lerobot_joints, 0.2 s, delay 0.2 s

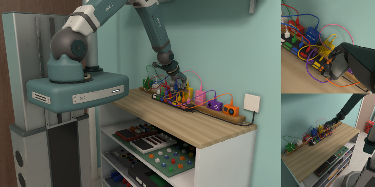R joints -86 42 108 -10 13, 82 597 82, -13 9 -99, 26 96 5, 11, tips 18 28 107, 18 65 108, 6 44 74. Torso joints 712. Base. Camera 743 -430 376, -65 73 -24, 75 67 1
{"j1.pos": -85.7, "j2.pos": 41.6, "j3.pos": 107.7, "j4.pos": -10.3, "j5.pos": 13.3, "grip.pos": 12, "thumb_x.pos": 17.8, "thumb_y.pos": 28.4, "thumb_z.pos": 106.6, "index_x.pos": 17.9, "index_y.pos": 65.4, "index_z.pos": 107.5, "middle_x.pos": 6.3, "middle_y.pos": 43.6, "middle_z.pos": 74.4, "t1.pos": 712.2, "forward.pos": 0.0, "left.pos": 0.0, "turn_left.pos": 0.0}

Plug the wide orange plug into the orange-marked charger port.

{"j1.pos": -86.0, "j2.pos": 46.7, "j3.pos": 100.8, "j4.pos": -8.9, "j5.pos": 14.3, "grip.pos": 12, "thumb_x.pos": 17.9, "thumb_y.pos": 28.1, "thumb_z.pos": 106.6, "index_x.pos": 17.9, "index_y.pos": 65.6, "index_z.pos": 107.6, "middle_x.pos": 6.2, "middle_y.pos": 43.6, "middle_z.pos": 75.0, "t1.pos": 712.2, "forward.pos": 0.0, "left.pos": 0.0, "turn_left.pos": 0.0}
